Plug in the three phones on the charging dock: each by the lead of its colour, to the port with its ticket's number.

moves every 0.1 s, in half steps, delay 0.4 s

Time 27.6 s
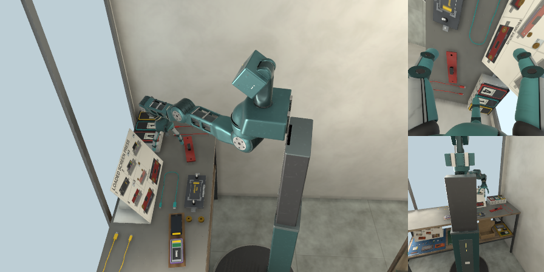C544 R433854609500600500403500523148t500416653i573542653m427542653e464776574

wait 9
R500500500500498500500
R498500501500490500500t500506500i495497500m505497500
R496500501500480500500t500512500i490494500m510494500
R498500501499484498500t500511500i490494500m510494500
Rt500509500i491495500m509495500
Rt500506500i491495500m509495500
Rt500505500i491495500m509495500
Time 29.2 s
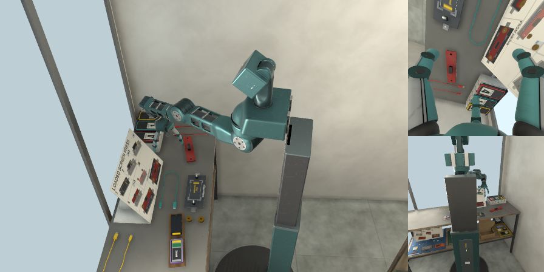C544 R433854609500600500402500518145t500419653i570540653m430540653e464775573

Rt500505500i491495500m509495500
Rt500507500i491495500m509495500
Rt500508500i491495500m509495500
R497500499501498502500t500508500i490494500m510494500
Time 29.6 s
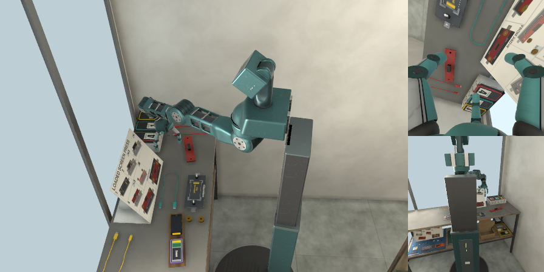C544 R432854609501600500401501513118t500431653i558533653m442533653e464776573

R484498491499492503500t500508500i490494500m510494500
R463494478497480508500t500508499i490494495m510494495
R440492461495466510500t500508500i490494490m510494490
R418486444494454513500t500508500i490494486m510494486
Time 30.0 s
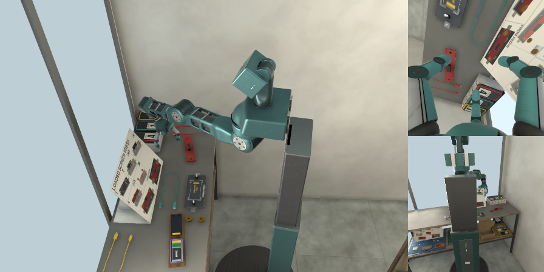C544 R432854609501600500401501514099t500438653i548528653m452528653e464776573

R403484422493440516500t500512495i490494488m510494488
R391476403492428518500t500512491i490494493m510494493
R388470383493418516500t500511488i491495497m509495497e464506424
R390466367495408515500t500511488i495497499m505497499e462520414
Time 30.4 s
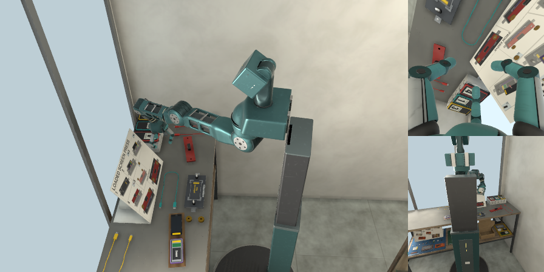C544 R423853603495600496400495495069t500449653i534519646m466519646e461776569

R397462351497402514500t500510492i495497499m505497499e466516408
R408458341498398511500t500508496e472506401
R423458337503396507500t500506499i498499500m502499500
R439454337507396506500t500505500
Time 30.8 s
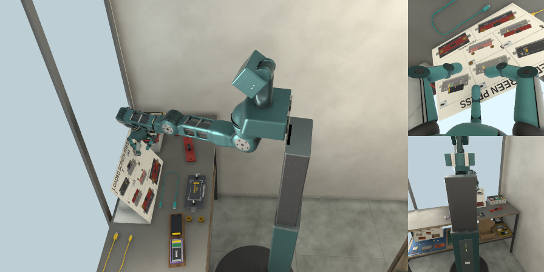C544 R402848584488598487415484450044t500463644i523514637m477514637e453777556

R454452342513400506500t500505500
R466456352515406505500t500503499i498499499m502499499
R476458368517414504500t500505498i494497497m506497497
R483460384519424504500t500501499i498499499m502499499
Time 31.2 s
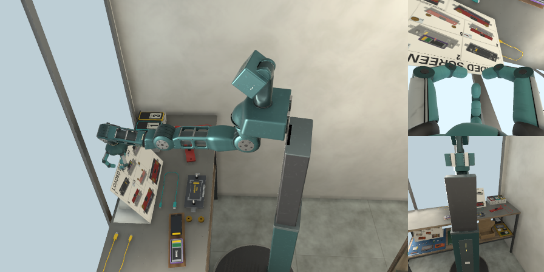C544 R381838546496598480483479404030t500474636i519511636m481511636e447778534

R489464401519436504500t500500501i501501501m499501501
R495468420517448504500
R498476441512462504500
R498484462508476503500
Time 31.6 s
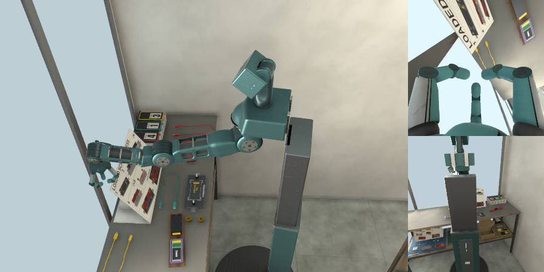C544 R375829516503600492549491413022t500480635i516509635m484509635e446780514

R497492482503488503500
hold
hold
R501500502
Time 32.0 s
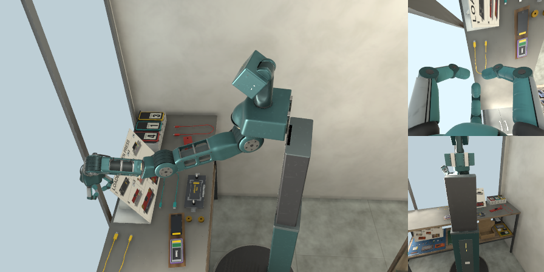C544 R373823500501600504576502435026t500479636i518510636m482511636e448782501

hold
hold
R500506500e498504501
R500516500e498514501
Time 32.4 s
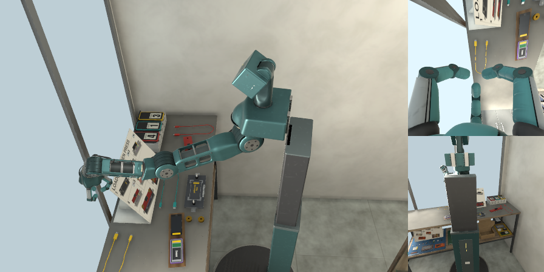C544 R373822499500600505578503438026t500479636i518511636m482511636e449782500

R501526502e497524499
R500532500e500530500
R500540500e500536500
R500542500e499538498
R500540500e500538500
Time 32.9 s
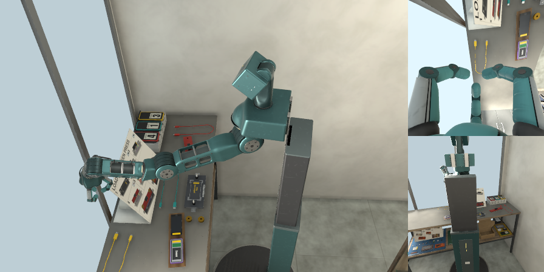C544 R373824499500600505578503437026t500479636i518511636m482511636e449784500

R500536500e497536499
R500540500e500538500
R501536502e497536499
R501536502e497536499
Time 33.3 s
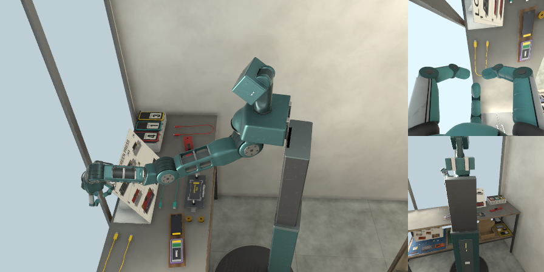C544 R373832499501600505578503437026t500479636i518511636m482511636e449791500

R500534500e498536501
R500538500e500538500
R500536500e497536499
R500538500e500538500
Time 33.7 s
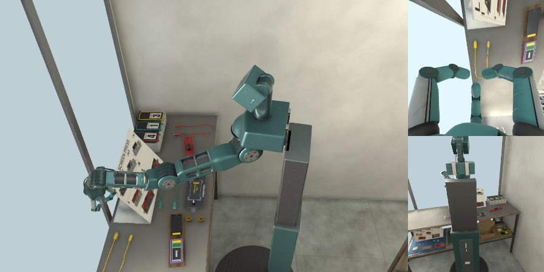C544 R373841499501600505578503437026t500479636i518511636m482511636e449800500

R500536500e500536500
R500536500e500534500
R500532500e500532500
R502532499e497534499
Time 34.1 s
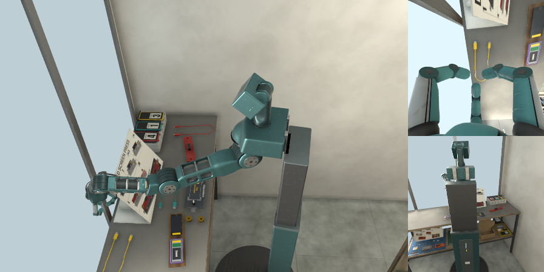C544 R373848499500600505578503437026t500479636i518511636m482511636e449808500

R502534499e497536499
R500536500e500536500
R500534500e497534499
R501538502e497538499
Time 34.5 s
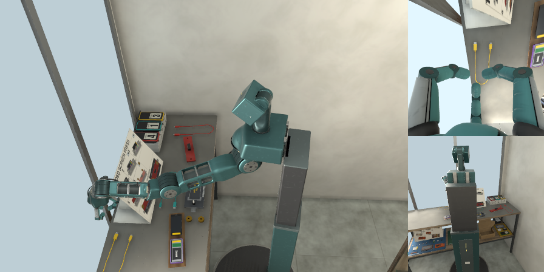C544 R373856499500600505578503437026t500479636i518511636m482511636e449815500

R501538502e497538499
R500538500e500536500
R500532500e497532499
R500532500e500532500
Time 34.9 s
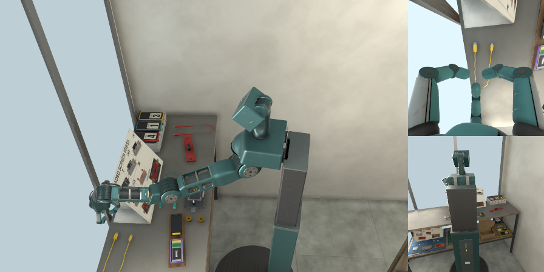C544 R373863499500600505578503437026t500479636i518511636m482511636e449823500

R500532500e500532500
R500530500e500530500
R500530500e500530500
R500530500e500530500
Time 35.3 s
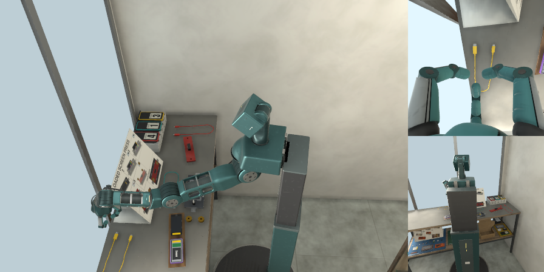C544 R373872499500600505578503437026t500479636i518511636m482511636e449831500

R500530500e500530500
R500532500e498532501
R500534500e500534500
R501532502e497534499
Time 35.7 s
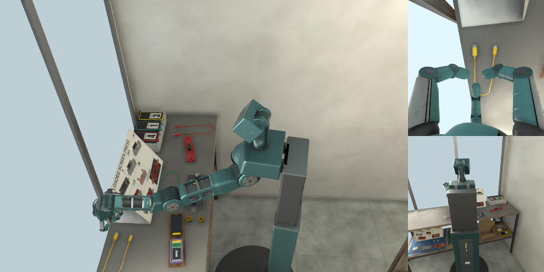C544 R373878499500600505578503437026t500479636i518511636m482511636e449837500

R500534500e500534500
R500532500e500532500
R500528500e499528498
R500518500e497524499
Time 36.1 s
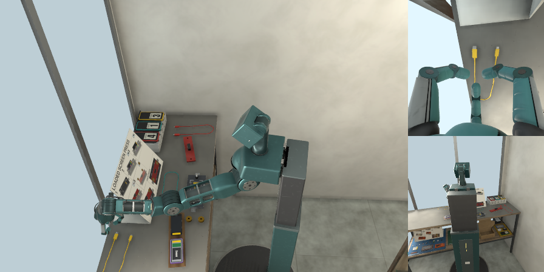C544 R373885499500600505578503437026t500479636i518511636m482511636e449844500

R500508500
hold
hold
hold
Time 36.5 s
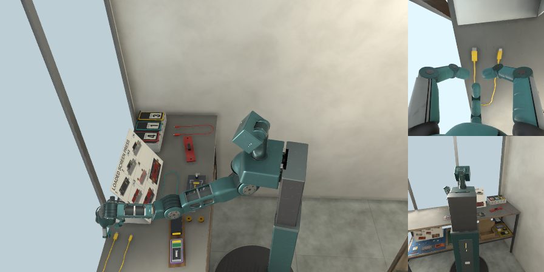C544 R373892499500600505578503437026t500479636i518511636m482511636e449851500

hold
R500504500
R501512502
R501522502
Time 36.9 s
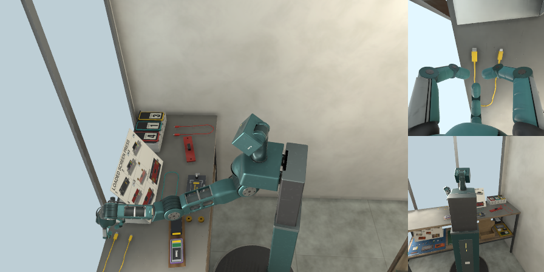C544 R373893499500600505578503437026t500479636i518511636m482511636e448853500

R501534502501500497500
R499540503
R499534503
R501528502
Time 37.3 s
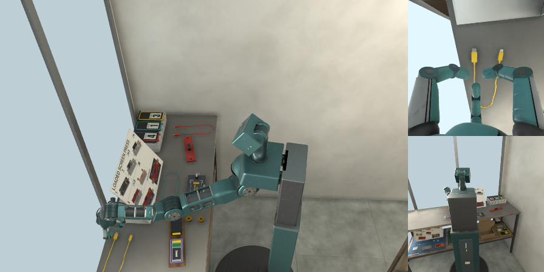C544 R373895499500600505578503437026t500479636i518511636m482511636e449854500

R501516502
hold
hold
hold
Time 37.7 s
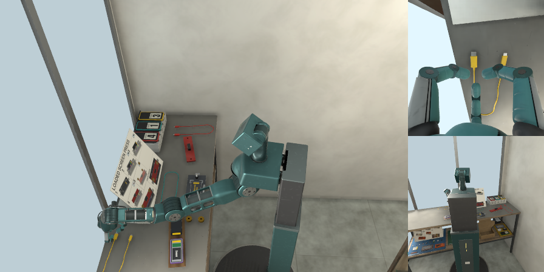C544 R373902499502600506578502437026t500479636i518511636m482511636e449856500

Rm505497501
Rm507496497
Rm508495494
Rm508495494
Rm508496493
Rm507496493
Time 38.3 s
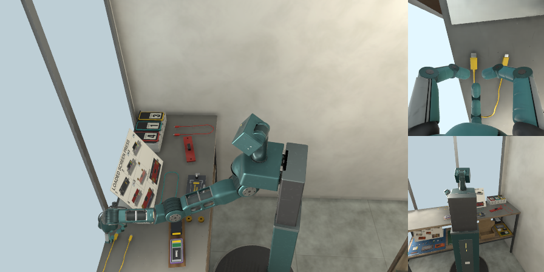C544 R373903500502600506578502437025t500479637i518511636m482510637e449857500

Rm507496493
Rm507496493
Rm506496492
Rm506497492
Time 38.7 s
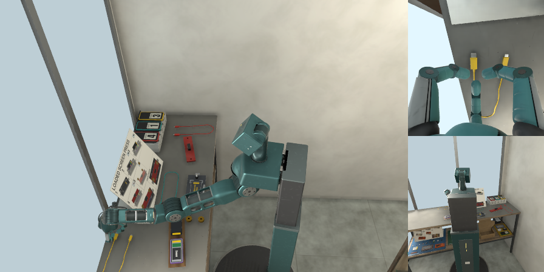C544 R373903500502600506578502437018t500479637i518511636m492505631e449857500

Rm506497492
Rm505497494
R499502498m505497495
R496510495m505497495
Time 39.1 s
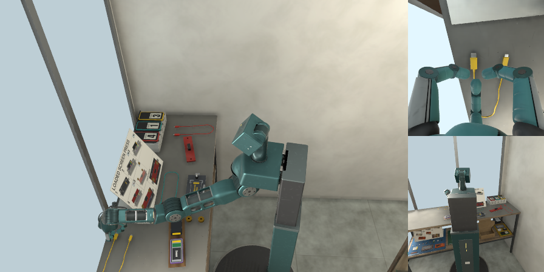C544 R373903500502600506578502437012t500479637i518511636m499500623e449857500

R493522494m505497495
R495534491m505497495
R496542489498498501500m504497495
R497538493m504498495
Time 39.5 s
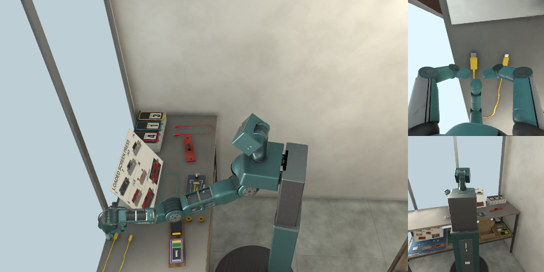C544 R373904499501600505578502437016t500479637i518511636m506496614e449857500

R499532496m504498494
R498520501m504498494
R498510501m504498495
Rm503498496
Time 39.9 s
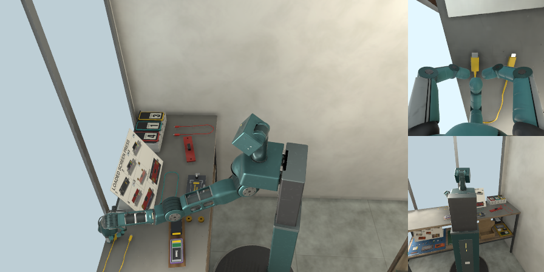C544 R372910498502600505578502438021t500479637i518511636m512493608e449855500

hold
hold
R501504502t500507500i496498500m478513537
R501506502
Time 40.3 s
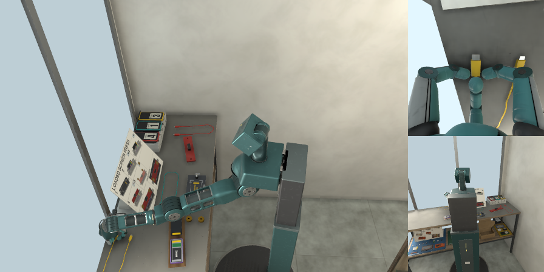C544 R372915497501600505578502438024t500479636i518511636m516491602e449853499

Rt500507500i496498500
R503506501t500500501i499500500m492504510
R503508503t500504497i494497496m500500504
Rt500508494i489494492m505497499
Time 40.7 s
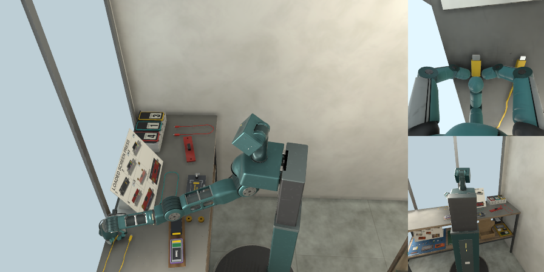C544 R372915497501600505578502438023t500480636i518510636m517490606e449854500

R501510504t500511491i485492488m508496495
R501508504m505497497
Rt500511493i486492490m503498501
Rm500500504
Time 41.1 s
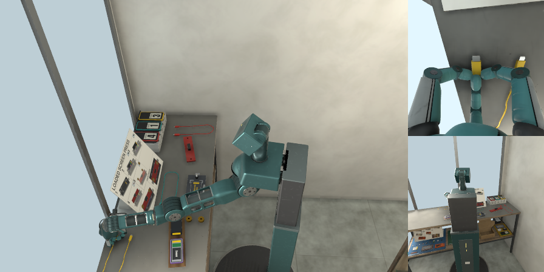C544 R372915497501600505579503438009t500484637i516509637m503498630e449855500

Rt500510495m501499501
hold
Rm501499499
R501502502
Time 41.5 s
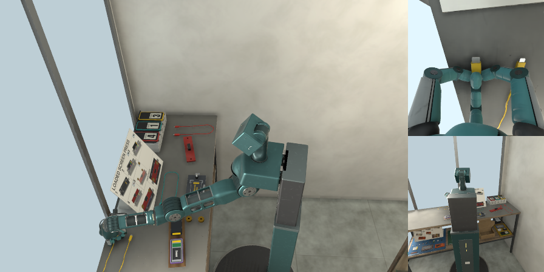C544 R372915498501600505578502438012t500486635i514508635m510494625e449856500

R501494502
R501484502
R500466500
R500458500
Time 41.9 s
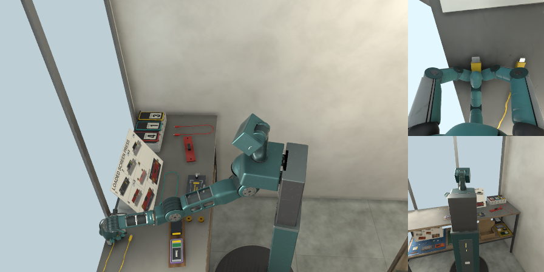C544 R372915498501600505578502438012t500486635i514508636m511493626e449855500

R500470500
hold
hold
hold
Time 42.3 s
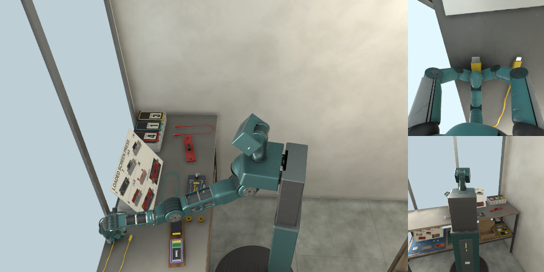C544 R372912498501600505578502438013t500486636i514508636m512493626e449856500

R503492492t500512492i484490487m502499498
R509480484t500513491i483490486
R515466473503500501500
R522452463
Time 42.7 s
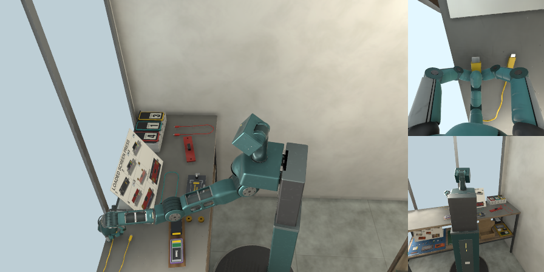C544 R372908498501600505578502438013t500486636i514508636m512493626e449855500

R531436458
R537424462
R541422467
R540428471
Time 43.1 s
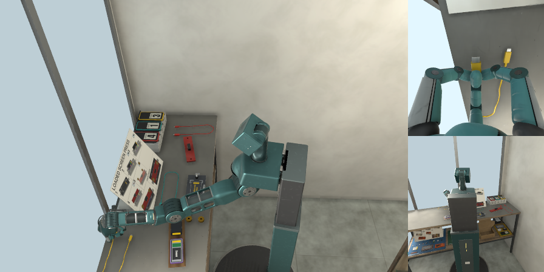C544 R373904495501600505578503438014t500487636i515508636m513492624e450857498

R533446479499500498500
R521466488
R510484494499500498500
hold
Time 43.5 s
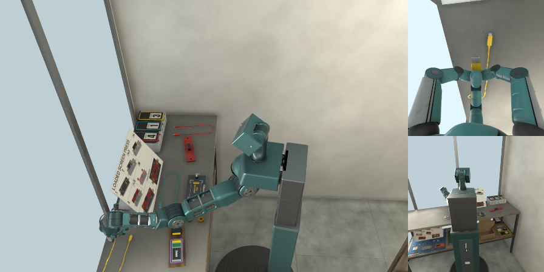C544 R381889487500600506578504438014t500487636i515508636m514492624e452858492

hold
hold
hold
R500496500
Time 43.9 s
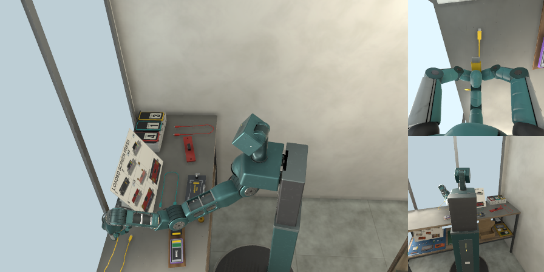C544 R386880483501600505578503438014t500487636i515508636m514492624e453857490

R500488500e500490500
R501480502e500480500
R501470502e500470500
R500460500e500460500
R500452500e498454501
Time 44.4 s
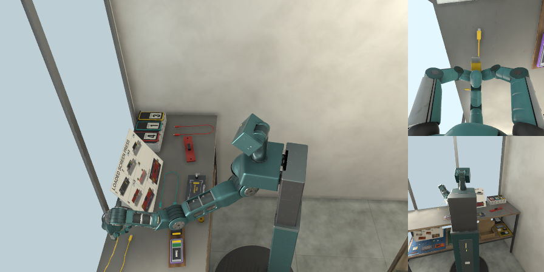C544 R386880483501600505578502438014t500487636i515508636m514492624e452856490

R500448500e497450499
R500452500e498452501
R500452500e500454500
R500458500e500458500
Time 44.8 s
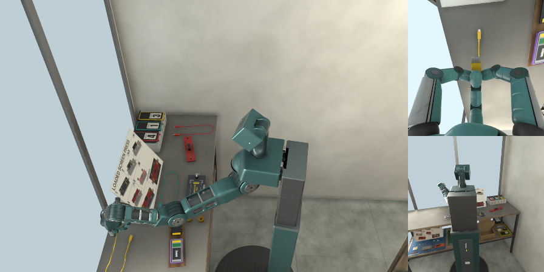C544 R386872483501600505578503438014t500487636i515508636m514492624e452850490

R500460500e500460500
R500462500e500462500
R500462500e500462500
R500460500e500460500
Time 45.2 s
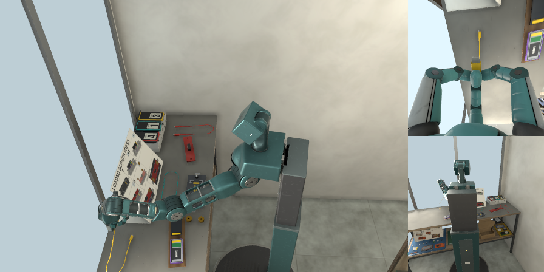C544 R386862483501600505578503438014t500487636i515508636m514492624e452839490

R500460500e500460500
R501460502e500462500
R501462502e500462500
R500460500e500460500
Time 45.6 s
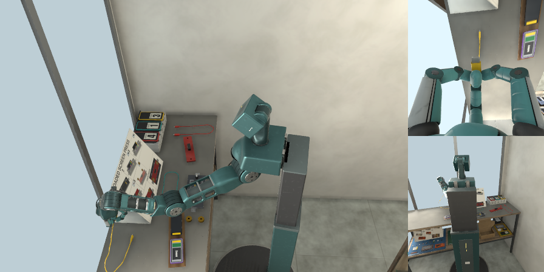C544 R386853483501600505578502438014t500487636i515508636m514492624e452831490

R500462500e500460500
R500458500e500458500
R500456500e500458500
R500462500e500462500
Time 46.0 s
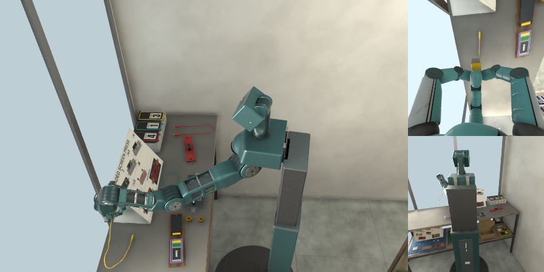C544 R386845484501600505578502438014t500487636i515508636m514492624e452822490

R500462500t500512492i482490485e500462500
R500464500e500462500
R500460500e500460500
R500462500e500462500
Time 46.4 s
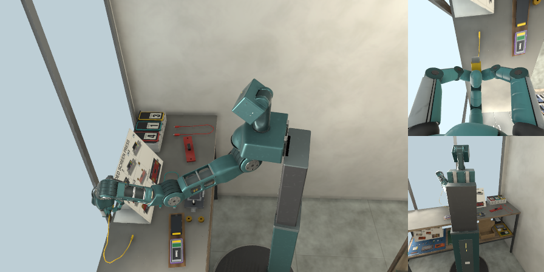C544 R386837483501600505578503438014t500487636i515508636m514492624e452813490

R500462500e500464500
R500468500e500468500
R501476502e503474501
R501488502
